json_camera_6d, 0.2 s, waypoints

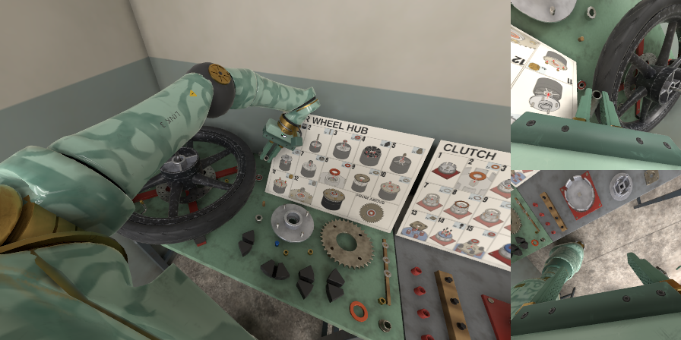R 531 242 25, 0 70 71, 82 41 -40, 110. L 37 -44 653, -46 68 57, -89 -38 -27, 16. Base. Head 35 45. Camera 570, 0 -71 -71
{"right": {"position": [0.531, 0.242, 0.025], "rotation": [0.573, -0.587, 0.573, 0.820, 0.407, -0.403], "gripper": 0.110}, "left": {"position": [0.037, -0.044, 0.653], "rotation": [-0.035, 0.629, -0.777, -0.887, -0.377, -0.265], "gripper": 0.016}, "base": [0.000, 0.000, 0.000], "head": [0.610, 0.785]}

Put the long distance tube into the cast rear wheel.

{"right": {"position": [0.530, 0.242, 0.025], "rotation": [0.573, -0.587, 0.573, 0.820, 0.407, -0.403], "gripper": 0.110}, "left": {"position": [0.036, -0.035, 0.661], "rotation": [-0.094, 0.632, -0.769, -0.873, -0.424, -0.242], "gripper": 0.008}, "base": [0.000, 0.000, 0.000], "head": [0.607, 0.786]}
